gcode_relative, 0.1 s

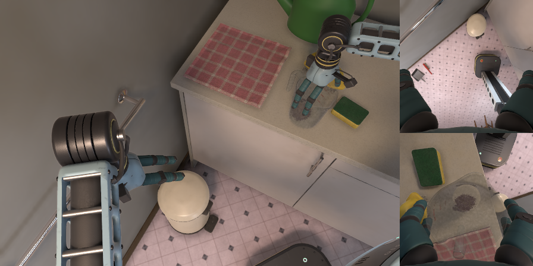R 528 -183 123, -12 -4 -99, -26 96 0, 112, tips 19 -74 126, 19 72 126, -19 73 126, -19 -73 126. L 418 387 321, 0 0 -100, 0 -100 0, 112, tips 19 95 113, 19 -94 113, -19 -94 113, -19 94 113. Camera 197 327 879, 43 -17 -88, -44 -90 -4

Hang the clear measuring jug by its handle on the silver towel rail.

T1 G91 G1 X0.0 Y0.0 Z0.0 A0.0 B0.0 C0.0 S106.7
T1 M100 (thumb) 0.0 2.3 0.6
T1 M100 (index) 0.0 -3.4 1.2
T1 M100 (middle) 0.0 -3.4 1.0
T1 M100 (ring) 0.0 3.4 0.9
